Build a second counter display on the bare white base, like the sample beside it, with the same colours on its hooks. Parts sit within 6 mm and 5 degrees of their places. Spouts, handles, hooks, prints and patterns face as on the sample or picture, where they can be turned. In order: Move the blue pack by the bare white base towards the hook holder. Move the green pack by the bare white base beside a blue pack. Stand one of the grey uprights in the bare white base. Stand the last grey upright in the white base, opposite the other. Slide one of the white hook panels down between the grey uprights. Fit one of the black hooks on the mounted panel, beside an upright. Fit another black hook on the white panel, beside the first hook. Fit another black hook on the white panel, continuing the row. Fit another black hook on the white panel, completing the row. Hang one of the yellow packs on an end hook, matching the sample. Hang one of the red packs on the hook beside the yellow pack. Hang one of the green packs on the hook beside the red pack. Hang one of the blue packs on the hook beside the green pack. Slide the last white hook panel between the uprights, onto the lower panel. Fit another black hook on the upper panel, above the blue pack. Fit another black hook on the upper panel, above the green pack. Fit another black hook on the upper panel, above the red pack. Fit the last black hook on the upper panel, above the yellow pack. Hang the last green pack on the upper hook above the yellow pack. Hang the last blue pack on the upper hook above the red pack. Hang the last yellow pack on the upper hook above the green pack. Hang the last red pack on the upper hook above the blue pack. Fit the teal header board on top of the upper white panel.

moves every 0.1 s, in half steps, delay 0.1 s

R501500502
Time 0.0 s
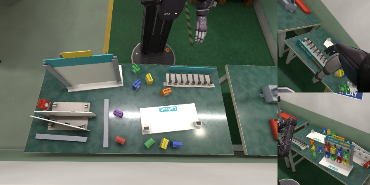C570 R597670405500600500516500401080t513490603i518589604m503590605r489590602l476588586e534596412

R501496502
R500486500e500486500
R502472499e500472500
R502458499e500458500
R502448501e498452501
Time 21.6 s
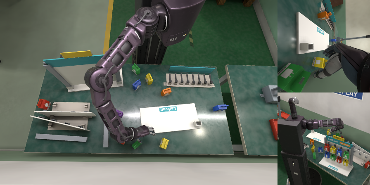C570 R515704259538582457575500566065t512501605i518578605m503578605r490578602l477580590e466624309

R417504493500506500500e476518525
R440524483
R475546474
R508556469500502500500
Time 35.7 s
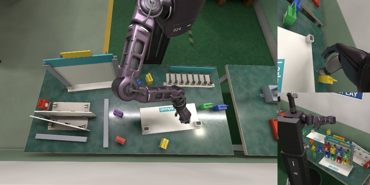C570 R566697285489597477580495440039t512514605i520565606m505565605r492534556l482532550e492624301

R501472502e503466503
hold
hold
hold
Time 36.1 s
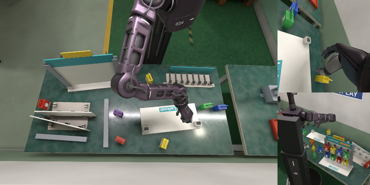C570 R566692285489597477580495441039t512514605i520565606m505565605r492534556l482532550e492620301

hold
hold
hold
B499497499
B497490496
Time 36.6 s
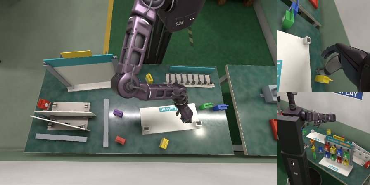C570 R566692285489597477580495440039t512514605i520565606m505565605r492534556l482532550e492620301

B495480492
R496498501 B492471489
B490463486
B488456484
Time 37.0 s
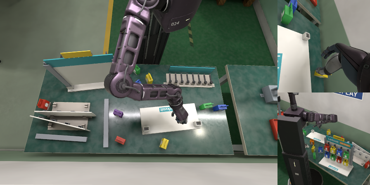C570 R555693283488597478579496439039t512514605i520565606m505565605r492534556l482532550e478620301

B486449481
B485445480
B484441478
B483440477
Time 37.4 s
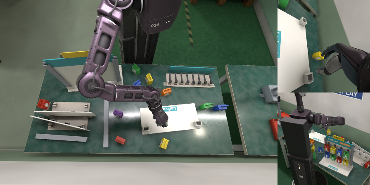C570 R526692279487597478575495434039t512514605i520565606m505565605r492534556l482532550e449620301

B482438476
B483439477
B484440477
B485444479
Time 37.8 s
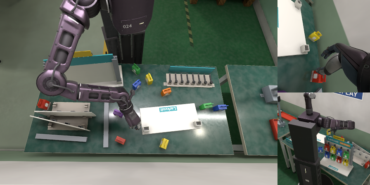C570 R491692276486597479571495429039t512514605i520565606m505565605r492534556l482532550e416620304

B485448480
B487454483
B489460485
B492469488
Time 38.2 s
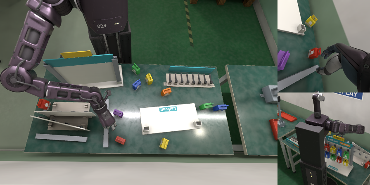C570 R462692276485597480567495426039t512514605i520565606m505565605r492534556l482532550e391620308

B494478491
B497487495
hold
hold
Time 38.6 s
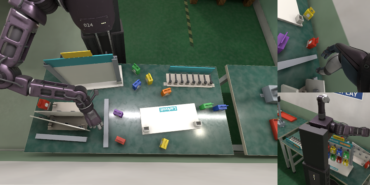C570 R451692277484597480565495424039t512514605i520565606m505565605r492534556l482532550e383620309

hold
hold
hold
hold
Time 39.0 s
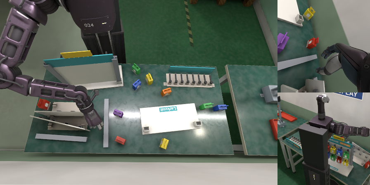C570 R452692276484597480565495424039t512514605i520565606m505565605r492534556l482532550e383620309

hold
hold
R485494483502508499500
R463490462505516497500
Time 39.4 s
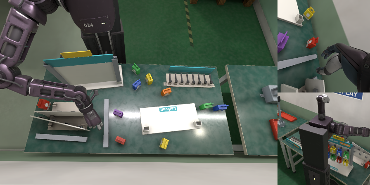C570 R452692276484597480565495424039t512514605i520565606m505565605r492534556l482532550e383620309

R439488440509526494500
R425490433511532493500
R418498432511536493500e473476507
R416506439512536491500e477480508
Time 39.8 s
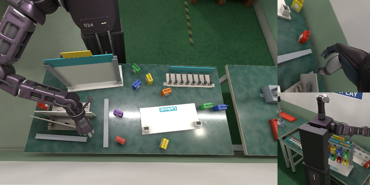C570 R439691265485598489550498413039t512514605i520565606m505565605r492534556l482532550e377615311

R412518449512538491500e482490509
R411530461512536491500
R409546474513536493500
R409554482513536493500
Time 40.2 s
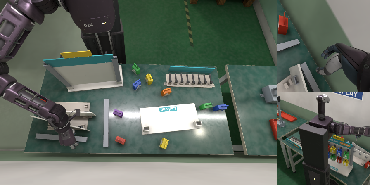C570 R421695256491600501527504404039t512514605i520565606m505565605r492534556l482532550e374615313

R409562491511536493500
R409566499511536493500
R417566507509530494500
R427562513507524494500
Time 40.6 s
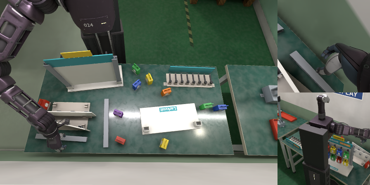C570 R404708254497599511503511401039t512514605i520565606m505565605r492534556l482532550e373620316

R447550518505516497500e502520508
R463536518e502512506
R485518512500504500500
R496506507
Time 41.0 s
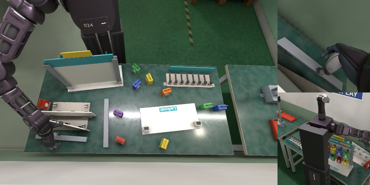C570 R393717257501599514494514401039t512514605i520565606m505565605r492534556l482532550e373623317

hold
hold
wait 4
R502496501
hold
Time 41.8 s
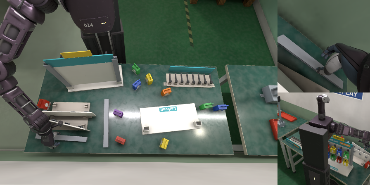C570 R393717258501599514493514401039t512514605i520565606m505565605r492534556l482532550e373623317

hold
hold
R501524504
R500548508
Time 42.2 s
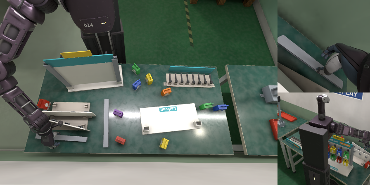C570 R393718258501599514493514401039t512514605i520565606m505565605r492534556l482532550e374624317

R501558510
R500550508500500500500
R502530506
hold
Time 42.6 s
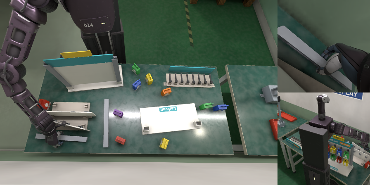C570 R393728259501599514493514401038t512514605i519564605m505565605r492534556l482532550e379631318

hold
Ri501501500m500501500
hold
Rt500506500i501495500m500495500
Ri500495500
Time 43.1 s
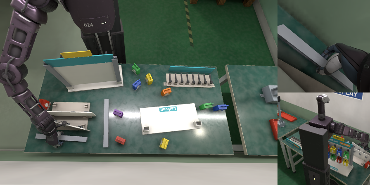C570 R393728259501599513493513401037t512514605i520564605m505564605r492534556l482532550e379631318

Rt500506500
Rt500503500i500495500m500495500
Rt500500499i500495500m500495500
Rt500499500i500495500m500495500
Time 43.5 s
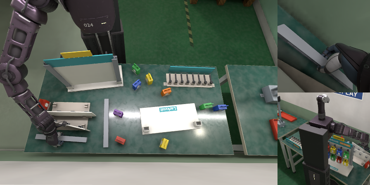C570 R393728259501599513493513401027t512519605i520559605m505558605r492534556l482532550e379631318

Ri500495500m500500499
Ri500494500m500501500
Ri500494500
Rt501507499i499497499m500498500
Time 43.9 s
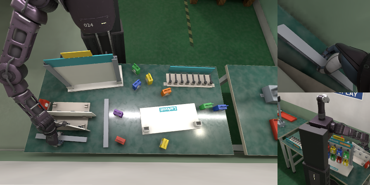C570 R393728259501599513493514401027t512517605i520555606m505558605r492534556l482532550e380631318

Rt502520495i499492497m500491497r500500498l500501498
Rt503532489i498487495m500486494l501500498
Rt503533487i498484494m499486494r500500497
Ri497483494m499485494l501500498
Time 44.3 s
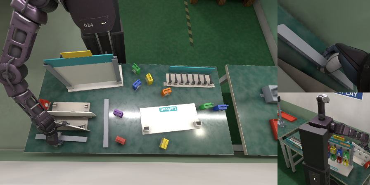C570 R393728259501599514493514401021t513521604i520555605m506555604r492534554l483533548e380631318

Ri497482494r500500498
Rr500500498l500500498
Rt504531487r500500498l500500498
Rr500500498l501499499
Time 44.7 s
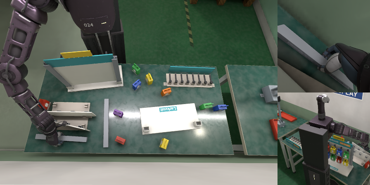C570 R393728259501599513493514401020t512522604i519555605m505555605r492534551l482533546e379631318

hold
hold
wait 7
R501480502501498502500
R500454500499496504500
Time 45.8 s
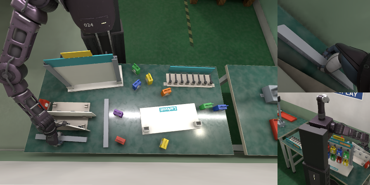C570 R393727259501599514494514401020t512522604i519555605m505555605r492533550l483532546e379630318

R502426491494492510500
R503414487488488516500
R504410484484484519500e462452504
R502412485483482521500e466454505
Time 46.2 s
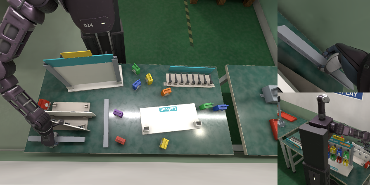C570 R393712256491599507500507400020t512523604i519555606m505555605r492533550l483532546e370622319

R503412489481480523500e469456506
R503414495481480523500
R502416501481480523500
R503416510482480525500
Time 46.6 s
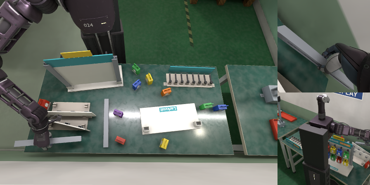C570 R393695254475597492513495401020t512523604i519555606m505555605r492533550l483532546e364613321

R505414519482480525500
R506418530481480523500
R506422540481480523500
R505430550483480523500
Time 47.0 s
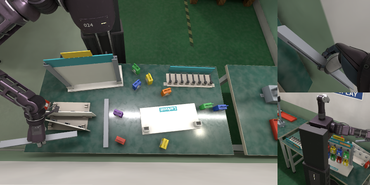C570 R393679259462589476528486405020t512523604i519555606m505555605r492533550l483532546e357608327

R505434559483482523500
R506436563483482523500
R506440563483482521500
R505446559485482521500
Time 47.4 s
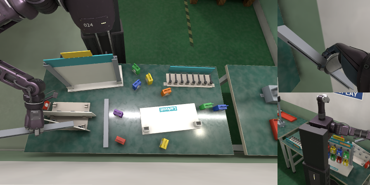C570 R394666270453579460543481412020t512523604i519555606m505555605r492533550l483532546e351603335

R505458550488486518500
R504470538491490513500
R503486520494494508500
hold
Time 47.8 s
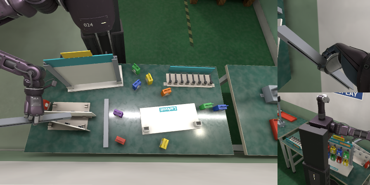C570 R394659277450571451551479417020t512523604i519555606m505555605r492533550l483532546e348601341

hold
hold
R502498501
B500503502
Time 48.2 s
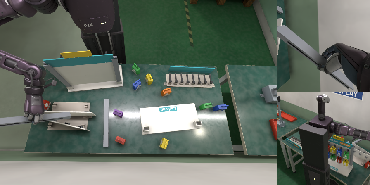C570 R394660277449571451551479417020t512523604i519555606m505555605r492533550l483532546e348601340

B501510508
B502522517
B503534527
B504545535
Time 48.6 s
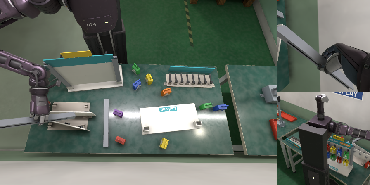C570 R406660275452571449555479419020t512523604i519555606m505555605r492533550l483532546e359601337

B504554542
B504561547
B504564550
B504568553
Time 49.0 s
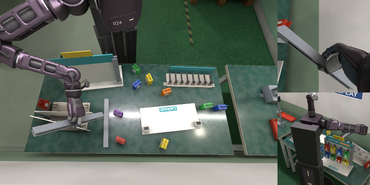C570 R448660274459571443565479427020t512523604i519555606m505555605r492533550l483532546e392601328

B504567553
B504566553
B504563550
B504557545
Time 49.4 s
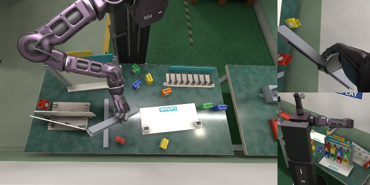C570 R494660279468571437575479438020t512523604i519555606m505555605r492533550l483532546e430601324

B504550539
B503540532
B503530523
B502518514
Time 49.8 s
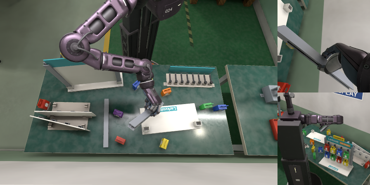C570 R523659286474571434581479445020t512523604i519555606m505555605r492533550l483532546e454601325

hold
hold
hold
hold
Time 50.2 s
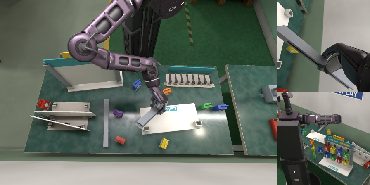C570 R525660286475571434582479446020t512523604i519555606m505555605r492533550l483532546e457601325

hold
hold
hold
hold
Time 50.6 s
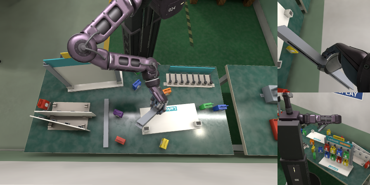C570 R525660287475571434582479446020t512523604i519555606m505555605r492533550l483532546e457601325

R523504502493494504500
R550510501487490507500
R572518500480484509500
R580520498478482510500
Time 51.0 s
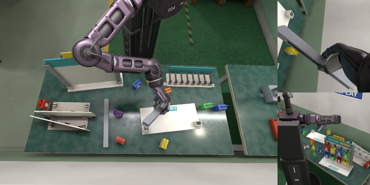C570 R533661286476565428585479453020t512523604i519555606m505555605r492533550l483532546e464606321

R582522499476480512500
R584520499476480512500
R584520499476480512500
R585520501476482512500e560552493
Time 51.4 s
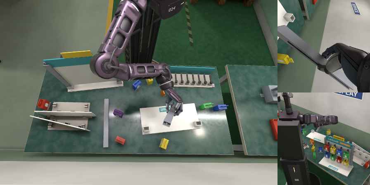C570 R549665285482550416592480468020t512523604i519555606m505555605r492533550l483532546e477615316

R583522501476482512500e553562505
R582522499476480510500e549564512
R582520497476480510500e547558515
R582520497476480512500e553546511
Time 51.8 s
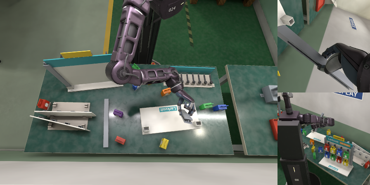C570 R566669284490535407597483483020t512523604i519555606m505555605r492533550l483532546e488627317

R582520499476480512500
R582520499476480512500
R582520497476480512500
R582520497476480510500
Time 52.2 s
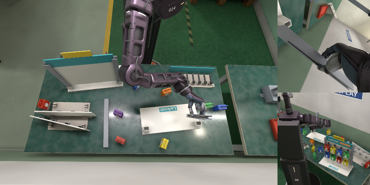C570 R582673283500519402600490498020t513523604i519555606m505555605r492533550l483532546e500633319

R580520498478480510500
R578520498478482512500
R565516497482484511500
R549512499486488508500
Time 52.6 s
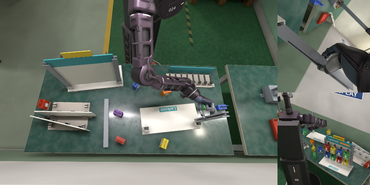C570 R598677282511505401599499511020t513523604i519555606m505555605r492533550l483532546e513637321

R525506502
R509500502
hold
hold
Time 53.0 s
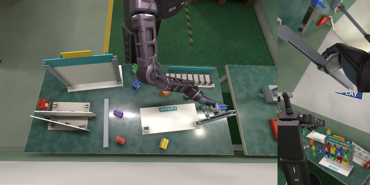C570 R601678281513502401599500513020t513523604i519555606m505555605r492533550l483532546e516637321

hold
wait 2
R499504502498498501500
R499508502
R501512504e506500500
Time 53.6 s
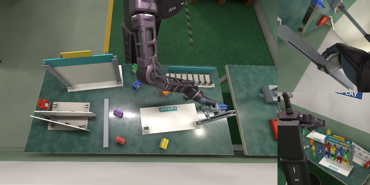C570 R601678281514501401599501514020t513523604i519555606m505555605r492533550l483532546e516638322

R501510504498500501500
R501510502
R501512502
R501512504
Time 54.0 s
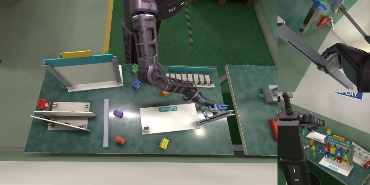C570 R601681281514501401599501514020t513523604i519555606m505555605r492533550l483532546e518638322

R501510504
R501510502
R501512502
R501516502502500501500
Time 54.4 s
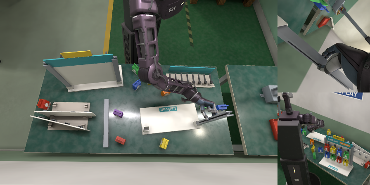C570 R601682281514500401599501514020t512523604i519555606m505555605r492533550l483532546e519639323

R501516502
R501518502
R501518502501500502500
R501520504
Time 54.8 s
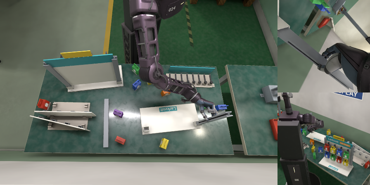C570 R601685281514501401599501514020t512523604i519555606m505555605r492533550l483532546e520640324

R499518502
R499518502
R501518502
R501520502
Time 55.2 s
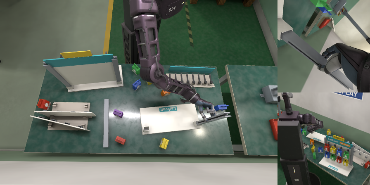C570 R601687281514501401599501514020t512523604i519555606m505555605r492533550l483532546e521642326

R501518504
R501518502501500504500
R501518502
R501520502
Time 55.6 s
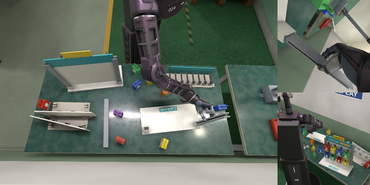C570 R601690281514501401599502514020t512523604i519555606m505555605r492533550l483532546e522643327

R499520504
R499518504
R499520502
R499524502l499500500
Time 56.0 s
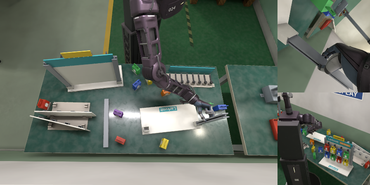C570 R601691281514500401599502514020t511523604i518555606m505555605r492533550l483532546e523644328

R499528502
R501532502
R501534502
R501534502
